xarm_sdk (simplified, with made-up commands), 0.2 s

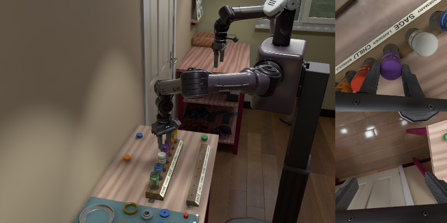R 397 -320 365, 0 0 -100, 0 100 0, 110. L 467 272 126, -2 1 -100, 48 88 0, 34. Base. Camera -45 1392 912, 36 -82 -44, -91 -41 1
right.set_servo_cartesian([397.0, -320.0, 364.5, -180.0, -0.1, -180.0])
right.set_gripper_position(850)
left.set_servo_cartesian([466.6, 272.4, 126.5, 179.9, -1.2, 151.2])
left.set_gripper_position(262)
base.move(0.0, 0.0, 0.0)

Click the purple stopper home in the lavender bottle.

right.set_servo_cartesian([396.4, -319.2, 364.8, -180.0, -0.1, -180.0])
left.set_servo_cartesian([462.3, 275.6, 125.4, 180.2, 0.9, 151.6])
left.set_gripper_position(185)
base.move(0.1, 0.0, 0.0)
